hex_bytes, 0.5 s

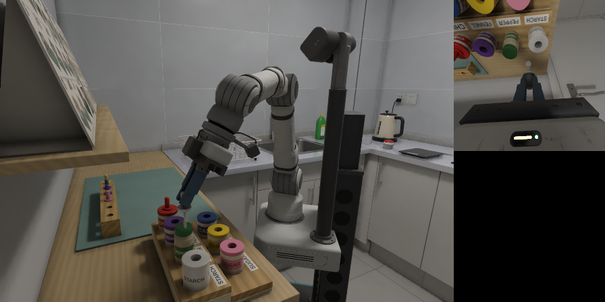R -81 213 477, -45 86 -22, 44 0 -90, 11. Base. Camera 435, 0 24 97, 100 0 0

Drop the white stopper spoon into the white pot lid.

94194293E800800800FFB800800800
